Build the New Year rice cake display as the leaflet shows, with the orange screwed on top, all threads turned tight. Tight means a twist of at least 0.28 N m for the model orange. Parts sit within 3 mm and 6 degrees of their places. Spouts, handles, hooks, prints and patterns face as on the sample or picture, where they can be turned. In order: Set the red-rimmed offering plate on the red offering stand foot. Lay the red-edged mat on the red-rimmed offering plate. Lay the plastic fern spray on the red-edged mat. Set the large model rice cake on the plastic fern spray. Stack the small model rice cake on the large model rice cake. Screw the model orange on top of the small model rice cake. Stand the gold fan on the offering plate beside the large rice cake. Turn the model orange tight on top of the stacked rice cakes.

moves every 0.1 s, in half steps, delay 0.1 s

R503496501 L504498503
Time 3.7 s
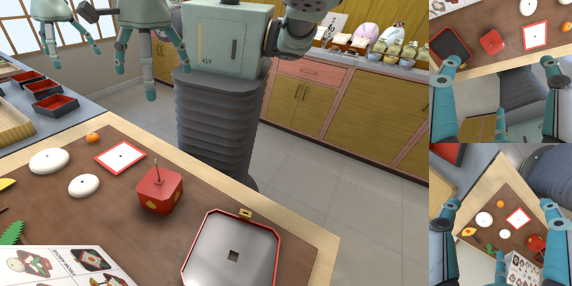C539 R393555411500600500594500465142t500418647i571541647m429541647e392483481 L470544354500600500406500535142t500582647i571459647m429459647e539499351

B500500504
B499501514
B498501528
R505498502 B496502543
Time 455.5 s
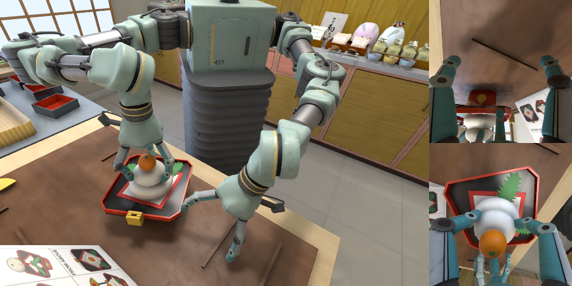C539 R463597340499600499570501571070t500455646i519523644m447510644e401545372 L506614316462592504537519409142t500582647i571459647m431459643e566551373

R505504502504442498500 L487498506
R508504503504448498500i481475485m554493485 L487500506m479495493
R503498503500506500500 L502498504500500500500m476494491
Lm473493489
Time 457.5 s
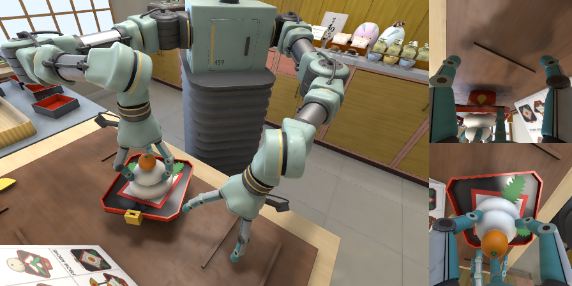C539 R463597340500600500569500572070t500457646i520525644m448512645e401545372 L508614316463593504538519409142t500582647i571459647m428458646e568550373

R517496512502522499500 L505502502
R519496513502524499500t501532489i472481482m546477483 L503502501
R522496514503524501500 L500502500
R522494514503524501500 L496500502
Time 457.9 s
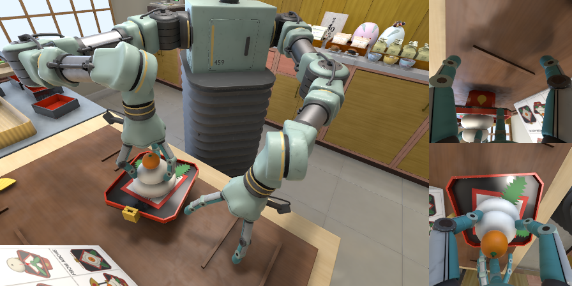C539 R465597341500600500578500563070t500458646i518526644m446511645e402546371 L509614315463593504538519409142t500582647i571459647m429459646e568551373

R519496513503522501500 L493500503
R516496510502520499500t501532489i475481483 L491498504
R510498508502514499500 L487498506
R508498507 L490496507
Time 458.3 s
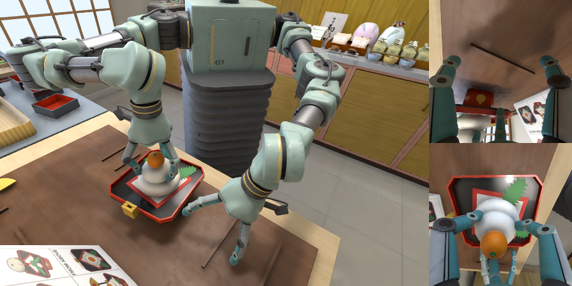C539 R468597343500600500585500553070t500458646i516527643m445510644e404547370 L508615315463593504538519409142t500582647i571459647m429459646e566551373

R504498505
hold
hold
hold
hold
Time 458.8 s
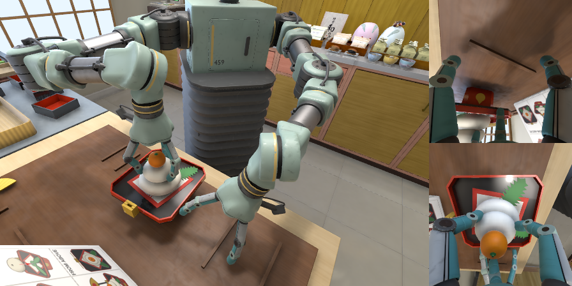C539 R468597343500600500586500551070t500458646i516527643m445510644e404547369 L506615315463593504538519409142t500582647i571459647m429459646e565551373

Rt501525493i480486489m537482490 L501498502
R502496504t500508498i493495497m513493499 L502498499
Rt500499500i501500500m500500501 L499498494
Rt500498500i502501500m499501500 L498498492
Rt500497500i503501500m499501500 L494496492
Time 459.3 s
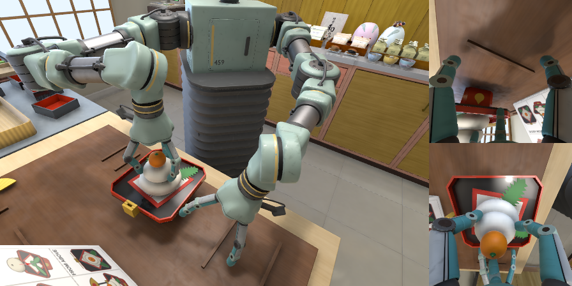C539 R468597343500600501586500551074t500456646i517528643m442511645e404547369 L506615314463593504538519409142t500582647i571459647m429459646e563551373

Rt500497500i503501500m498502500 L492496497
Rt500497500i503501500 L496496500
Rt500499500
Ri510500502m504505501
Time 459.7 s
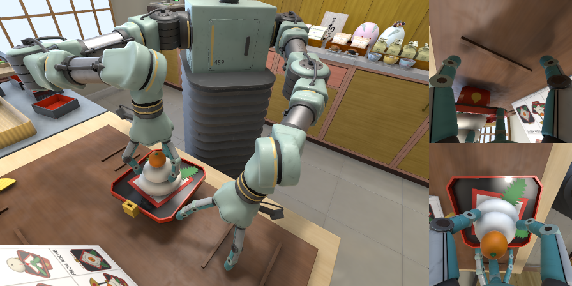C539 R468597343500600501586499551080t500453646i520529643m441512645e404547369 L505615312463593504538519409142t500582647i571459647m429459646e558551374

R503496501t500500501i517499503m509509502
R502496499t500499501i516499503m511507502
R504496498i512497501m510506501
R504496498500502500500m509503500
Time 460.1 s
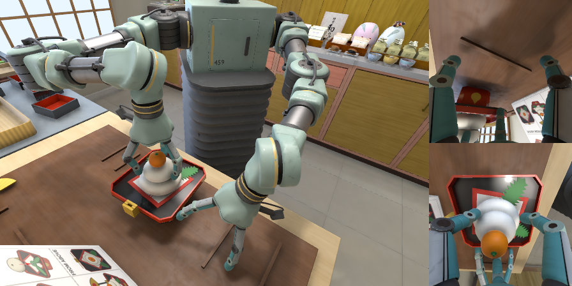C539 R468597343500600501586499551084t500452647i536528646m447520646e404547369 L505615312463593504538519409142t500582647i571459647m429459646e557551374

R504496498500506500500m508502500
R504496498500510500500m508502500
R503496497498516501500
R503496497498522501500m506500500
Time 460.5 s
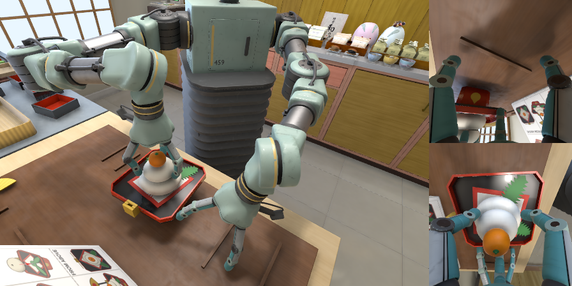C539 R469597342500600501588499548083t500452647i540525646m454525646e405547369 L505615312463593504538519409142t500582647i571459647m429459646e557551374

R503496497498526501500m504498500
R505496496500530500500
R505496496500532500500
R503498497500534500500m501497500
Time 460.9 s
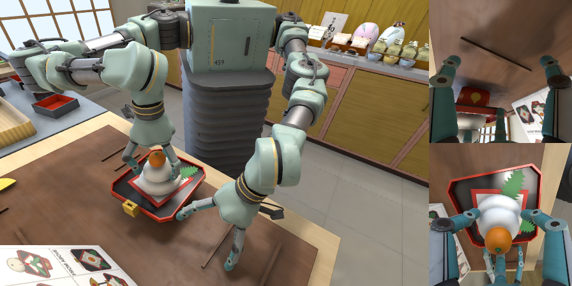C539 R469597341500600501594499535081t500452647i540525646m457525647e405548368 L505615312463593504538519409142t500582647i571459647m429459646e557551374

R504498498500534500500m498498500
R502498499500526500500m497499500
R503496501m497500500
Rm499501500
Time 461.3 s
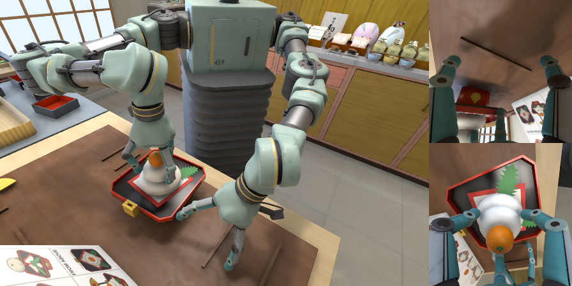C539 R469597340500600501598499518081t500452647i540525646m456523647e406549368 L505615312463593504538519409142t500582647i571459647m429459646e557551374

Ri501499500m503500500
Rm503501500
hold
hold
Ri501500500m501500500
L503496507
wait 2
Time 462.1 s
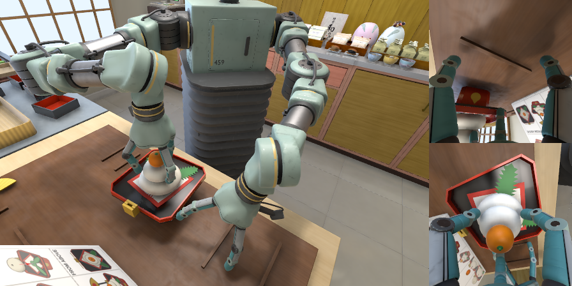C539 R469597340500600501599499517080t500452647i541524646m458524647e406549368 L505615312463593504538519409142t500582647i571459647m429459646e557551374

hold
R502488504500514500500t500508500i493495500m507496500
R502478504500528500500t500512500i490494500m511494500
R502468504500542500500t500512500i490494500m503499500
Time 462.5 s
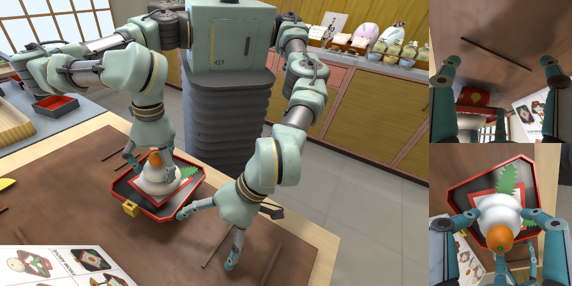C539 R469596340500600501599499516078t500453647i540524646m459523647e406549368 L505615312463593504538519409142t500582647i571459647m429459646e557551374

R502464504501548502500t500506498i492495498m511494498
R503464503499552503500t500512496i484491495m519488494
R503468503499552503500t500507498i489494497m514492497
R503478503500546500500t500510498i489494497m512493497
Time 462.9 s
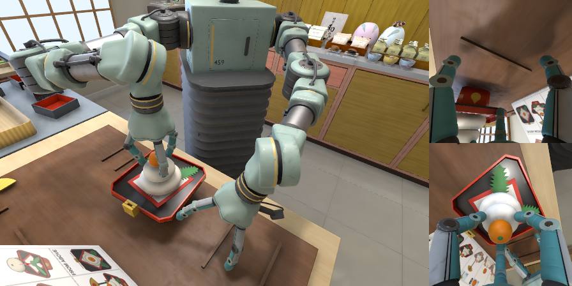C539 R469592340500600501600500491053t500465645i529516645m470517645e407548367 L505615312463593504538519409142t500582647i571459647m429459646e557551374

R502486504500536500500t500497502i506504503m494503503
Ri508505504m493504503
R500494504i509505503m492504503
Ri504502501m497502501
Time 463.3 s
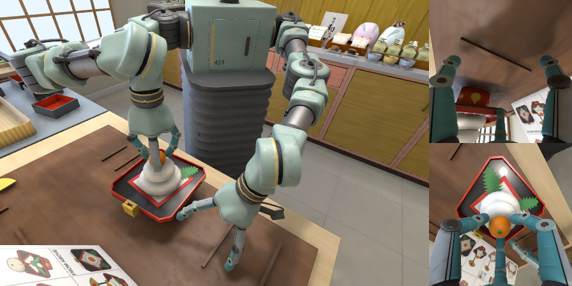C539 R470589340500600501595500469048t500467646i527515645m472516646e408548367 L505615312463593504538519409142t500582647i571459647m429459646e557551374

Ri501500500
Rt500504500i496498500m505497499 L503498507
R501496502498500501500m505497500 L503500512
Rt500504500i496498500 L502502514
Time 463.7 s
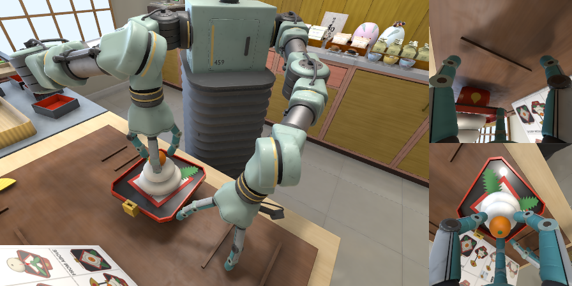C539 R470589341500600501595500468053t500466646i530517647m470517647e408548367 L505615312463593504538519409142t500582647i571459647m429459646e557551374

R501494502497500499500t500504500i496498500m504498500 L500502515
Rt500504500i496498500m505497500 L499500512
R501496502t500504500i496498500m505497500
Rt500504500i496498500m501500500
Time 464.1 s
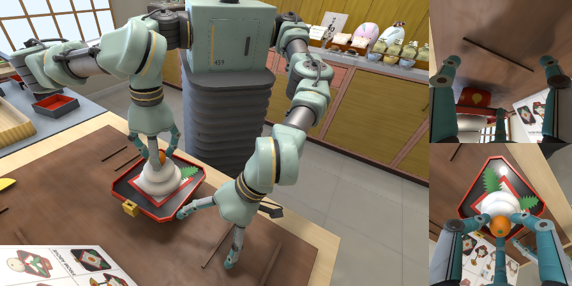C539 R470589340500600500595500468041t500472646i525514647m475514647e407548367 L505616313463593504538519409142t500582647i571459647m429459646e560551373

Rt500499500i496498500
Rt500502499i497498499m505497498
Rt500516494i481488490m523486489
Rt500524489i471483482m532481481
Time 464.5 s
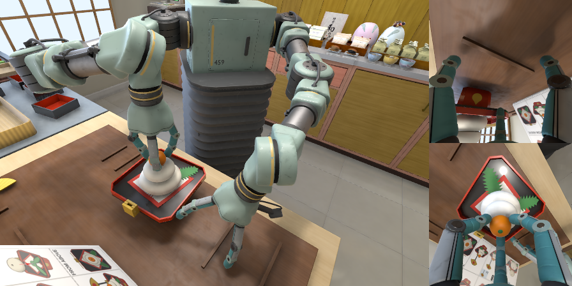C539 R469589340500600500595500469038t500473646i522513647m476514647e407548367 L505616313463593504538519409142t500582647i571459647m429459646e560551373

Ri473484483m529483482
Rt500525488i470483480m533481479
Rt500528485i467481476m536479474
Rt500529484i465480474m538478472
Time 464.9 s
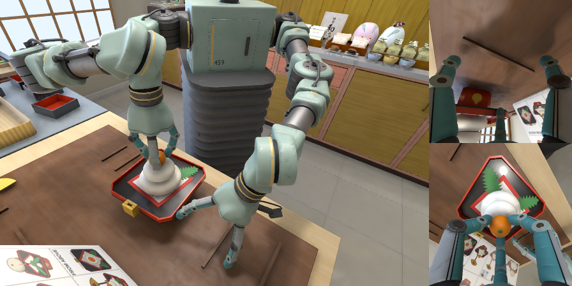C539 R469589340500600500595500468034t500475646i521512646m478513647e407548367 L504616313463593504538519409142t500582647i571459647m429459646e560552373

Rt500527485i467481476m536479474
Rt500531482i463479471m539476469
Rt500532481i462478469m541476467
Rt500530483i464479472m539477470
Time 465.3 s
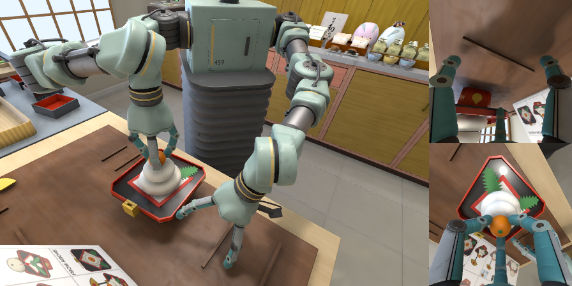C539 R469589340500600500595500468033t500476645i521512646m478514646e407548367 L504616313463593504538519409142t500582647i571459647m429459646e560551373

R503498501500498500500t500524488i470482480m533480478
R503500503500492500500 L501496506
R503504503500484500500t500523489i471484482m531481480
R502506504498474501500t500526486i468482477m535479475 L499498507m499500500
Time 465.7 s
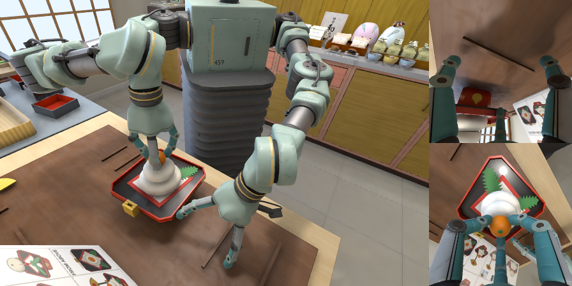C539 R469589340500600500595500469034t500476645i521512646m478514646e407548367 L504616313463593504538519409142t500582647i571459647m429459646e560551373

R501508502498464501500t500529484i465480474m538477471 L498498505
R501508502500458500500t500532481i462477469m542476466 L496498506
R501506502501452502500i463477470
R501506502501450502500 L496498506m498498499
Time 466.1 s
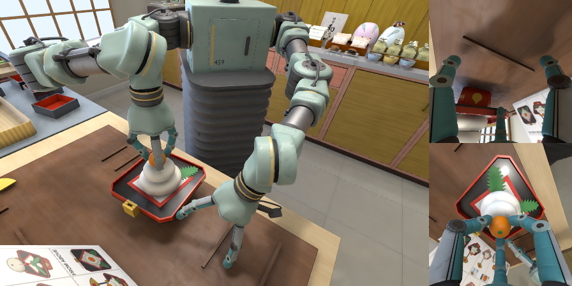C539 R470589340500600499599500485033t500476645i519513645m477513646e407547367 L504616313463593504538519409142t500582647i571459647m430461647e559552373

R501506502501448502500m542477467
R501506502500448500500 Lm497497499
R503506501500448500500 Lm497496499
R503506501500448500500 Lm497496498
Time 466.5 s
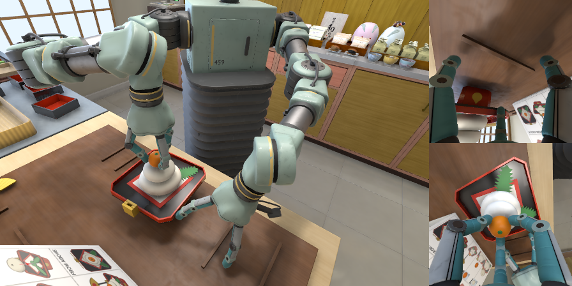C539 R469589340500600499599500513033t500476645i520512645m478513646e406545367 L504616313463593504538519409142t500582647i571459647m430461648e559552374

R503506501501448502500 Lm497495498
R503506501501448502500 Lm496495497
R503506501503450501500i465475471m543480467 Lm496494497
R503506501502456499500 Lm495494497
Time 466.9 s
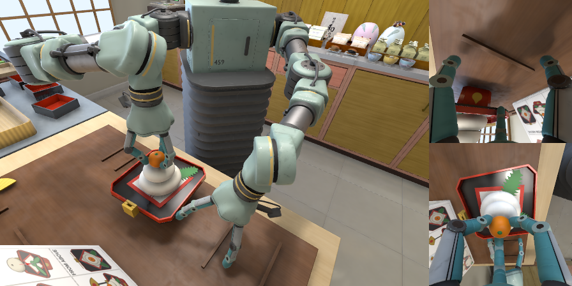C539 R469589340500600499592500539033t500475645i517515645m475510646e406543367 L504615313463593504538519410142t500582647i571459647m431461648e559552374

R503506501500466500500i467474472m545482467 Lm495493497
hold
Lm495493496
Ri467473472m545482467 Lm495493496
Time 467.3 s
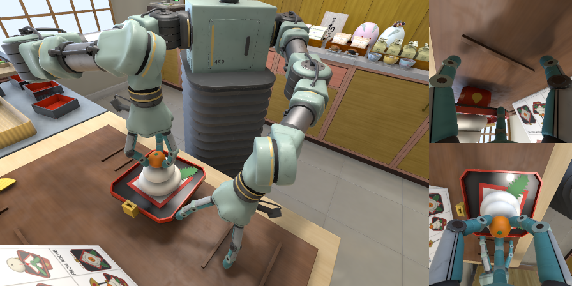C539 R469589340500600499583500556033t500475645i518514645m476510646e406542368 L504616313463593504538519410142t500582647i571459647m430461648e559552373

Lm494492496
hold
R503504503503496501500
R503504503503486501500i467473472m545483467 Lm494492496
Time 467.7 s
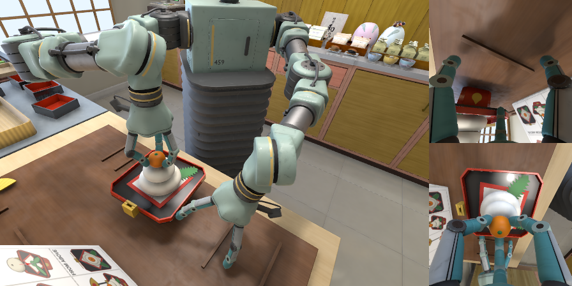C539 R469589340500600499582500557033t500475645i518514645m477511646e406542368 L504616313463593503538519410142t500582647i571459647m430460647e559552374

R503504503501470502500 L498496505
R503502503500450500500
R503502503500434500500 L500496504
R502502504500420500500 Lm493493496
